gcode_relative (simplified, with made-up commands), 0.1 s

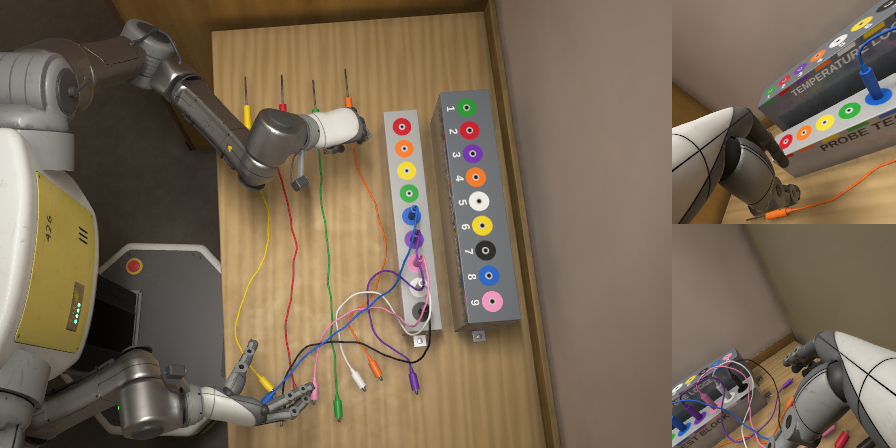R 407 -112 213, 54 67 -50, 78 -63 0, 104, tips 9 -10 133, 25 112 135, 7 113 135, -11 113 131. L 521 324 137, 13 14 -98, -90 -39 -18, 13, tips 15 -30 135, 16 -72 136, 6 -47 80, -11 -44 71. Base. Camera 512 -169 1460, -1 24 -97, 100 2 -1

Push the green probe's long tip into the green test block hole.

T2 G91 G1 X-7.2 Y8.1 Z-4.8 A3.4 B1.9 C-1.0 S12.8
